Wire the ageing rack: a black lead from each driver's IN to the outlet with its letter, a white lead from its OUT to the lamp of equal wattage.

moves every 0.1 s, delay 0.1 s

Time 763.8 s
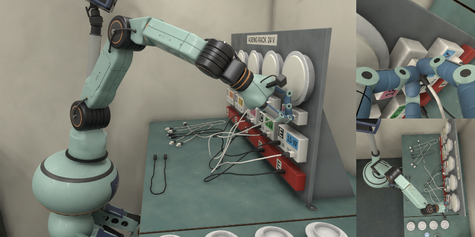C517 R571554423578561510439579493003t500496640i512503644m488502644e461498477

Rt500505497i479492487
Rm522493487
hold
Rt500504498i484494491m516494491
Rt500501499i494498497m506498497
R500500500t500499500i501501500m499500500
Rt500497500i503502500m497502500
Rt500495501i504503500m496503500
Rt500488504i505506501m495506501
Rt500488505i505506502m495507502
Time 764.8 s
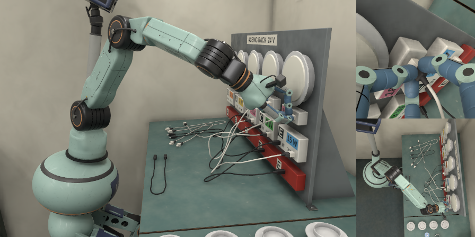C517 R571554423578562510439579493009t500493640i515504644m485503645e461497477

Rt500489504m497506501
Rt500493503i502503501
R499499500t500494502
R499498500t500494502
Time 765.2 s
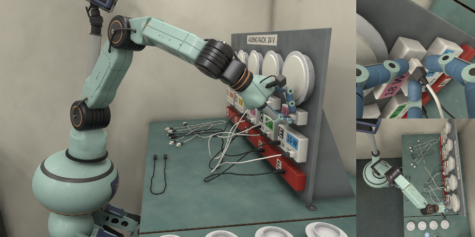C517 R571555423578562510439579493025t500482645i519510646m481510646e461497477

R499499500t500493502
Rt500493502
Rt500499501m500501501
hold
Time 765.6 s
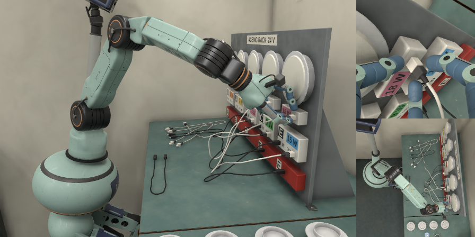C517 R570554423578561510439579493030t500476647i520511646m481511646e460497477

R499499500t500505499i498499500m502499500
R494493500499501500500t500506498i493497498m506496498
R487486500498501499500t500503500i498499501m502499500
R479480502497501499500t500506498i493496497m508496497
R473478506497500500500t500499501i501501501m499501501
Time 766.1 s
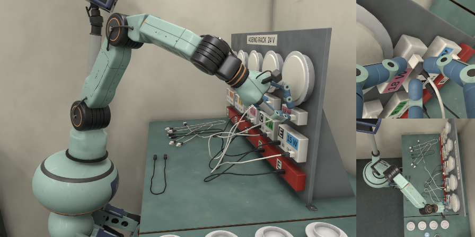C517 R566550423579561508440579492022t500481646i516509646m484509646e456493480

R465481515495496502500
R460489524494492504500i503502502
R463504534495488506500
R468517542496484507500
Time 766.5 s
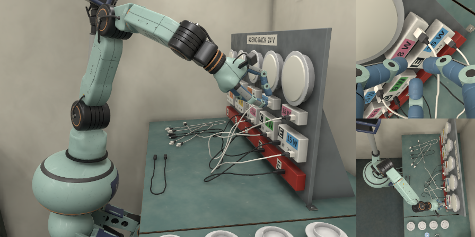C517 R553543428577563508439577484022t500480647i516509646m484510646e447487488

R474525546498482508500m499500500
R478528548499480508500
R482529549500479507500
R484528551501478506500
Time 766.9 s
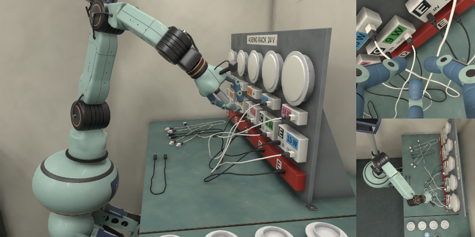C517 R538554450565571525439569462023t500480647i517510647m483510647e441483497

R485525552502477504500
R486521552502477503500
R486517554501476503500
R485513556501476502500
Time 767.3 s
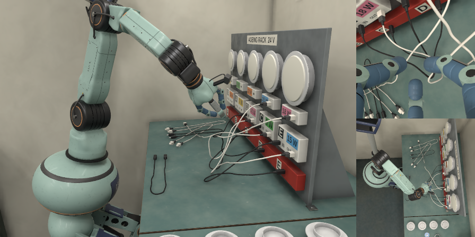C517 R531563470552574543449567446024t500480647i517510647m483510647e441482499

R485507556502476500500
R484502557502476499500
R483497557502477498500
R483492556501479497500
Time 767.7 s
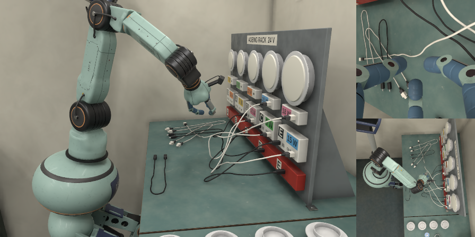C517 R523567495533573559471568432024t500480647i517510647m483510647e438481503

R481489555501481497500
R480487554502484497500
R481488552503486498500
R482490547503487498500
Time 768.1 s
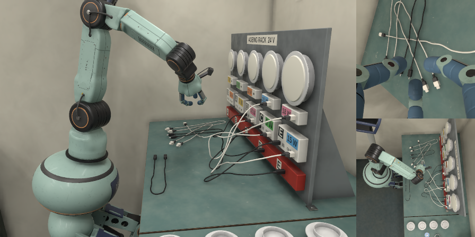C517 R513561522518571568496570429024t500480647i517510647m483510647e427479509

R484494540503488499500
R487499532503490501500
R491503525502493502500
R494505517502495502500
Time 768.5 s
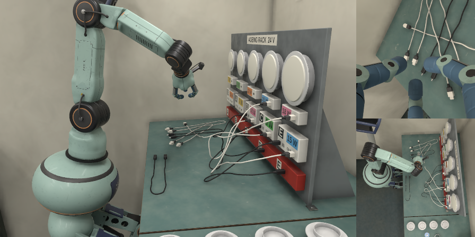C517 R505560538506568573507572431024t500480647i517510647m483510647e424478509

R497503508
hold
hold
R500500500
B500497500
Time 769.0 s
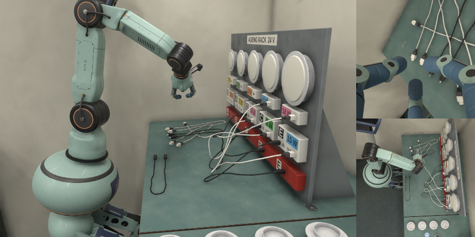C517 R504561541503568574508573432024t500480647i517510647m483510647e425478509

B500492500
B500487500
B500482500
B500478500
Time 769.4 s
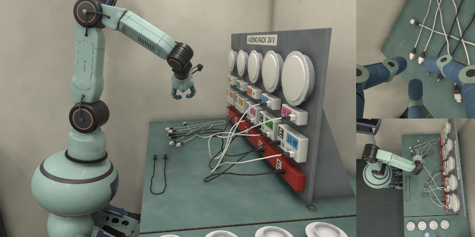C517 R504561537503568574508573432024t500480647i517510647m483510647e425478504

B499474500
B499471500
B499468500
B500466500
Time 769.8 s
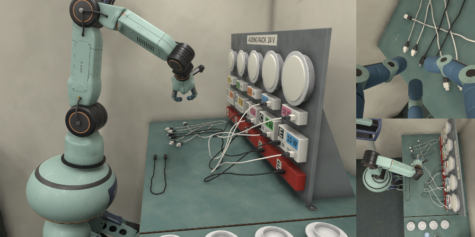C517 R505561526503568574508573432024t500480647i517510647m483510647e426478491

B500464500
B500464500
B499463500
B499465500
